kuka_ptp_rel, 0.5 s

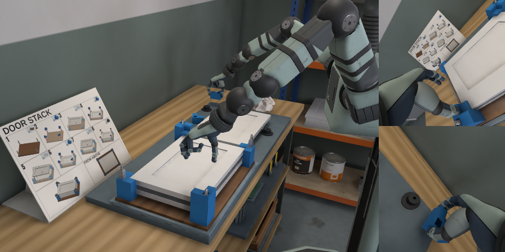R joints 124 46 0 73 4 -9 -35, 572 -524 88, 1 0 -100, 97 -24 1, 47, tips 13 9 104, 20 68 105, 5 68 105, -8 36 47. L joints 155 20 -25 109 -16 -10 -32, 509 373 217, 0 0 -100, -99 11 0, 63, tips 12 -1 105, 20 -76 105, 5 -77 106, -8 -33 55. Torso joints 704. Base. Camera 381 1291 716, 16 -90 -41, -98 -19 3

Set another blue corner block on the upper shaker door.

R: PTP_REL {A1 14.02, A2 -2.10, A3 -3.06, A4 24.54, A5 -1.04, A6 7.83, A7 -10.86}
R: GRIP(31.6)
L: PTP_REL {A1 -0.01, A2 -0.09, A3 0.08, A4 -0.11, A5 0.05, A6 -0.12, A7 0.12}
L: GRIP(62.6)
